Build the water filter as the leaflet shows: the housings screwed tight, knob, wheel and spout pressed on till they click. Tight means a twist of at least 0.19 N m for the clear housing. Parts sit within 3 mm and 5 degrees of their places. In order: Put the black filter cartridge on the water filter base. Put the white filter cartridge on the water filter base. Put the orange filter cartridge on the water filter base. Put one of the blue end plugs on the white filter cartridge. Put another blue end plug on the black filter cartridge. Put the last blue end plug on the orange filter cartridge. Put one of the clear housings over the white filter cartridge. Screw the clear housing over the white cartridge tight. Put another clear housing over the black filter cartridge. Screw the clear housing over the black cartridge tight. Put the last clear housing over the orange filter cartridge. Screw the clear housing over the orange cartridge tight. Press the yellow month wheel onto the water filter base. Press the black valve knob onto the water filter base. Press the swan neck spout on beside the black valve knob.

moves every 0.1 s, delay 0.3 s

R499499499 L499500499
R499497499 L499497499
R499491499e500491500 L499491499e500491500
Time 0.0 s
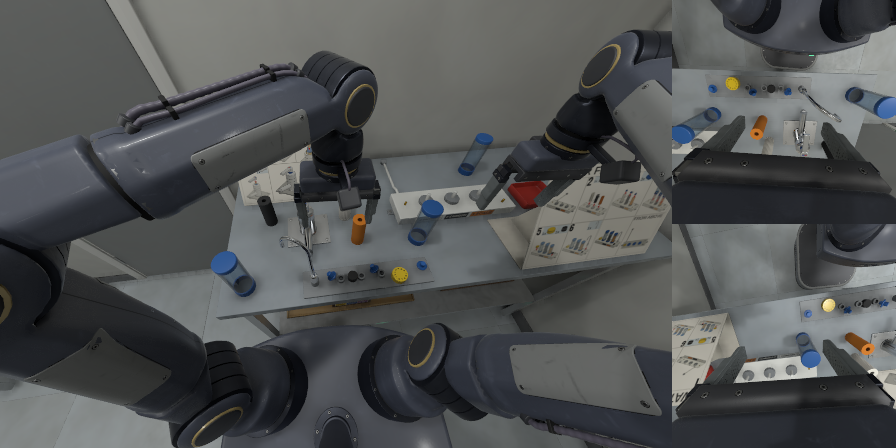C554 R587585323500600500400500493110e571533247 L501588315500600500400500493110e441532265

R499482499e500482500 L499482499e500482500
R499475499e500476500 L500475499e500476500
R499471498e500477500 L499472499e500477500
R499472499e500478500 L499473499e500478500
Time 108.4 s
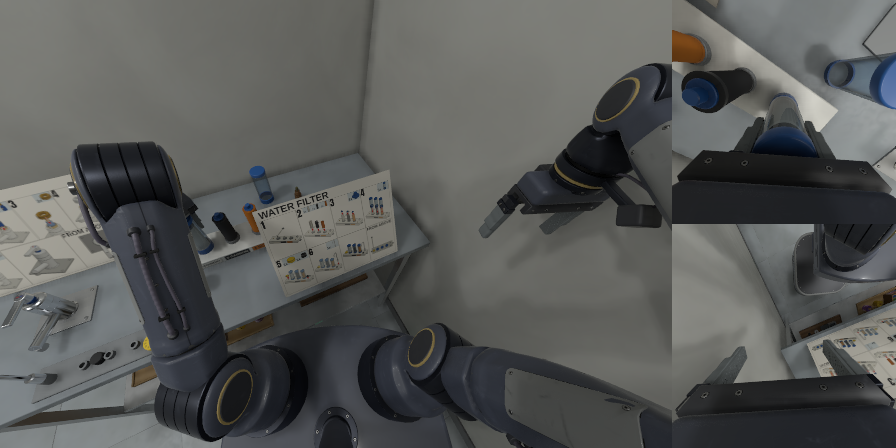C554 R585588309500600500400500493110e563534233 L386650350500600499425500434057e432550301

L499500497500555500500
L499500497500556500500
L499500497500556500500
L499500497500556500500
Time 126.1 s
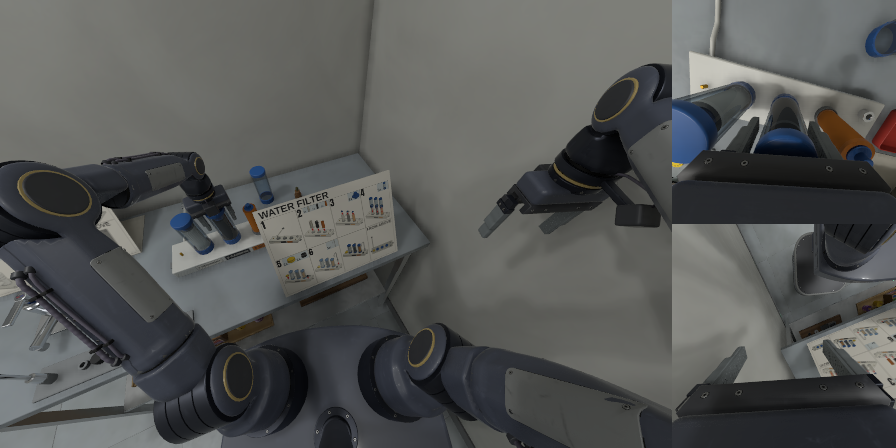C554 R585588309500600500400500493110e564534234 L407649359499600500586501551070e411552291

L500499499500457500500
L500499499500445500500
L500499499500442500500
L501499499501443500500e515496505
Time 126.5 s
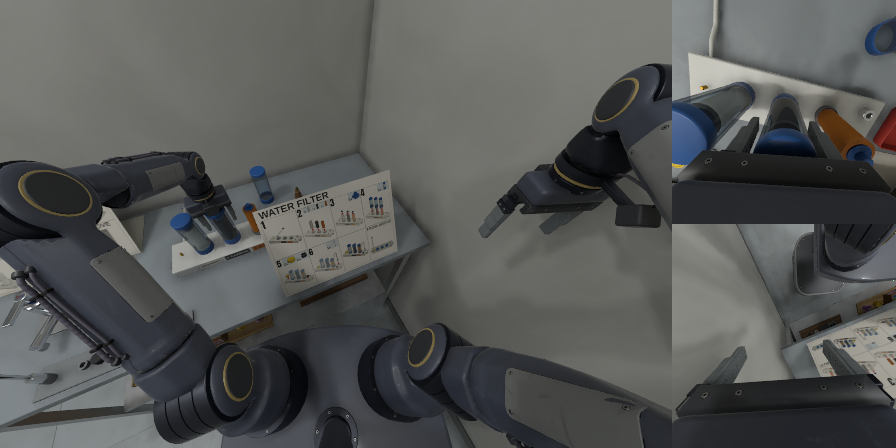C554 R585588309500600500400500493110e564534234 L408649359499600500575501566070e413551292

L501499499501442500500
L501499499500442500500
L500500499500443500500
L500500499500443500500
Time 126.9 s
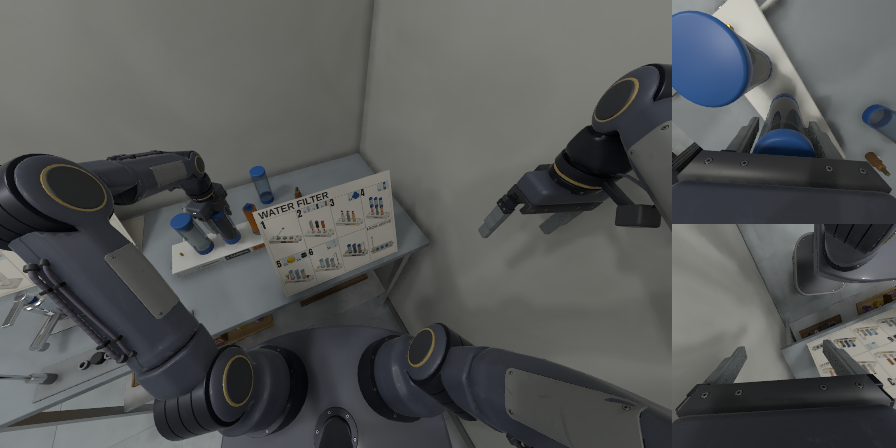C554 R585588309500600500400500493110e564534234 L408649359500600500504500600070e418549293

L500499499500443500500
L500499499500442500500
L500499499500444500500
L500499499500442500500
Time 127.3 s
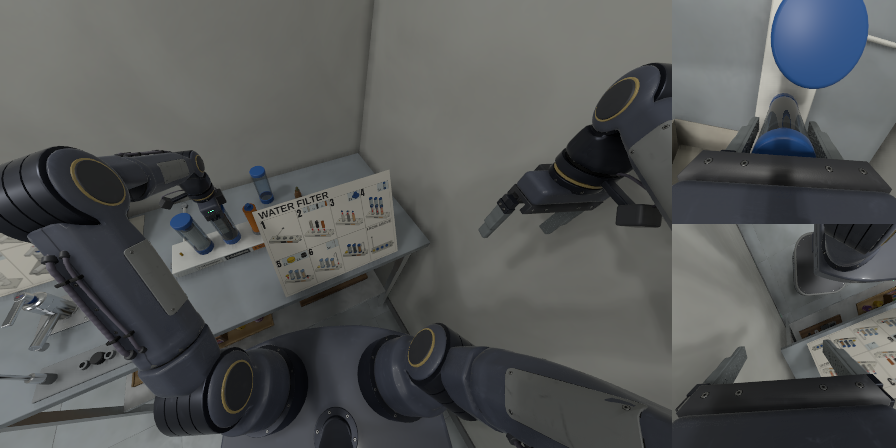C554 R585588309500600500400500493110e564534234 L408649359500600500423500564070e423548295

L501499499500442500500e518499507
L501500499500442500500
L500500499500443500500
L500500499500444500500
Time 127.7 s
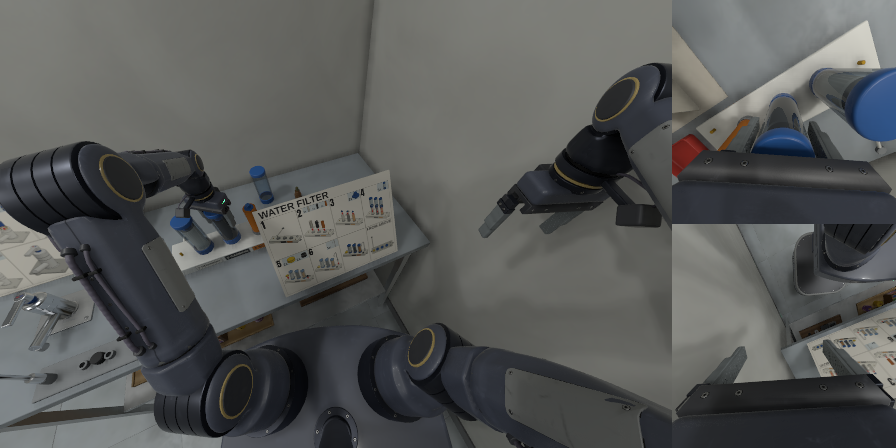C554 R585588309500600500400500493110e564534234 L408649360500600500401500490070e429548297

L500499499500443500500
L500499499500443500500
L500499499500442500500
L500499499500443501500
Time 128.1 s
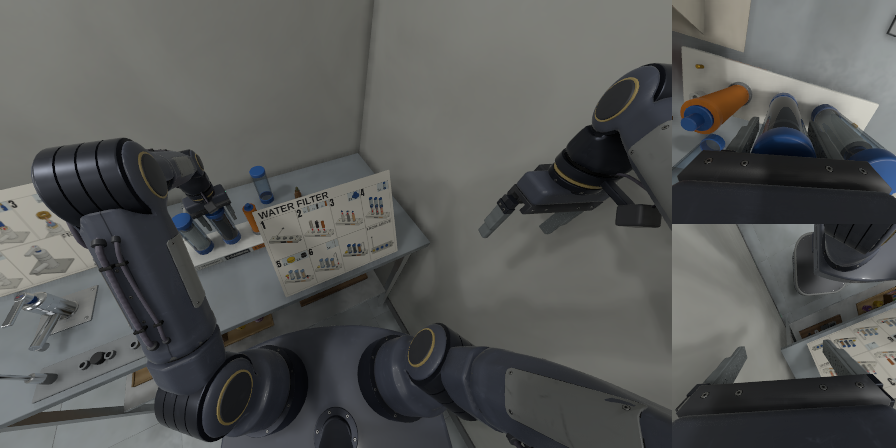C554 R585588309500600500400500493110e564534234 L408649360501600500438500421070e436548300

L500500499500443501482e523505509
L500500499500443500500
L500499499501446500500
L500499499500466500500
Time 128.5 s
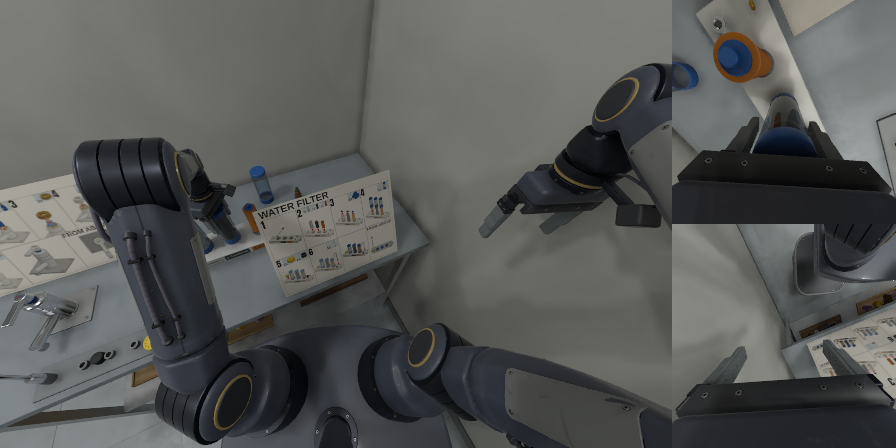C554 R585588309500600500400500493110e563534234 L408649360500600500514500401070e443549303

L500499498500486500500
hold
hold
hold
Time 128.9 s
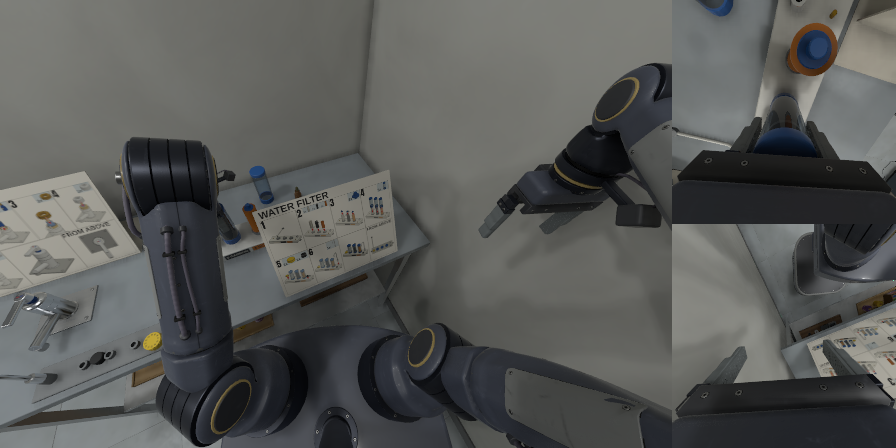C554 R585588309500600500400500493110e563534234 L408649360500600500561500421057e449551305

hold
L500500499500523500500
L500500499500545500500
L500500499500556500500
L500500499500558500500
